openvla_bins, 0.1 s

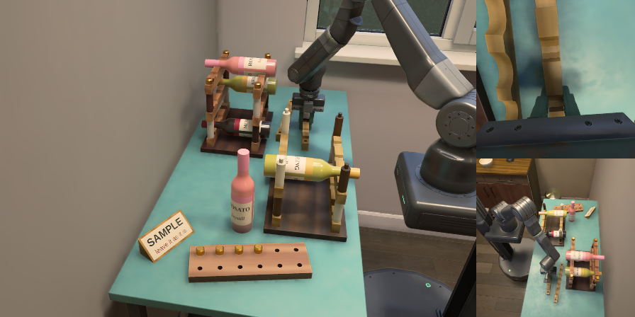R 245 -118 1516, -1 83 56, 99 8 -11, 22. Base. Camera 757, 1 -83 -55

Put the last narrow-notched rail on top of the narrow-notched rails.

126 124 116 128 128 128 0 128 128 128
